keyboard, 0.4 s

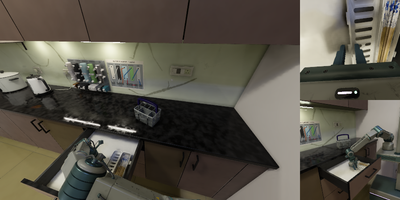R -312 753 327, 37 93 -10, 90 -38 -22, 22. Base. Camera 1469, 0 54 84, 100 0 0

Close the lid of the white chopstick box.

> x3
